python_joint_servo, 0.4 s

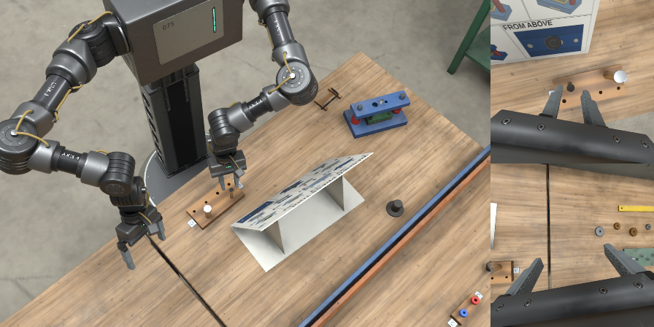R joints 107 53 -116 112 -67 -18 -57, 560 -392 271, 40 -11 -91, 35 -90 26, 110. L joints 83 -11 -115 95 -67 -23 0, 436 -60 106, 25 -7 -97, -27 -96 0, 34. Torso joints 907. Base. Camera 1124 -446 1679, -41 26 -88, 53 85 1
right.servo_j([1.876, 0.919, -2.029, 1.958, -1.173, -0.321, -0.999])
right.gripper.move(0.110)
left.servo_j([1.455, -0.186, -2.000, 1.653, -1.174, -0.408, -0.006])
left.gripper.move(0.034)
torso.move(0.907)
base.move(0.000, 0.000, 0.000)

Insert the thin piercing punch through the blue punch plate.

left.servo_j([1.418, -0.186, -2.027, 1.595, -1.134, -0.423, -0.061])
